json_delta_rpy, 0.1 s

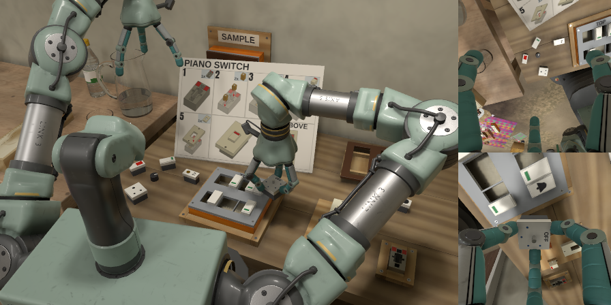R 397 -174 121, 8 -2 -100, 40 -91 5, 42, tips 0 -32 146, 28 15 146, -20 12 143. L 549 168 341, 0 0 -100, 0 -100 0, 142, tips 0 82 147, 71 -41 147, -71 -41 147. Base. Camera -273 -247 707, 78 21 -59, 23 -97 -4

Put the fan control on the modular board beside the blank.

{"right": {"position": {"x": -2.8, "y": 20.7, "z": -0.2}, "rotation": {"roll": -0.7, "pitch": -0.3, "yaw": 5.5}, "grip": 0.19}}
